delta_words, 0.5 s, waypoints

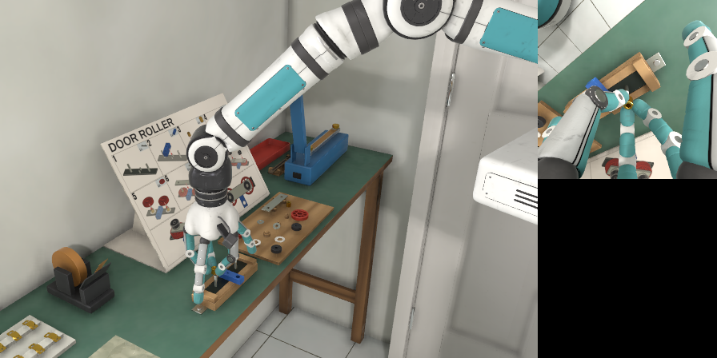R -100 605 835, 0 100 0, -86 0 50, 8, tips 0 -11 147, 90 -29 145, 8 10 147, -7 10 147, -90 -29 145. Camera 665, 0 44 90, 100 -1 0

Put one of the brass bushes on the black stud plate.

R right 1 down 10 away 1 cw 1 close 8t500506497i500500500m497496497r503496497l500500500
